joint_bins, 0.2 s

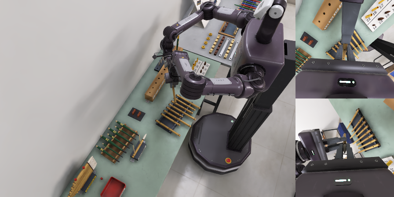R joints 76 30 -89 80 -53 41 121, 470 49 1014, -35 77 -53, 25 -46 -85, 10. L joints 110 30 -119 110 -61 9 102, 450 91 992, 4 -9 -100, -91 -41 0, 12. Torso joints 800. Base. Camera 331 986 2220, 17 -52 -84, -96 -27 -3

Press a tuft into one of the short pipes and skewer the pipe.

130 131 129 127 126 130 128 51 126 129 125 130 125 126 128 0 128 128 128 128
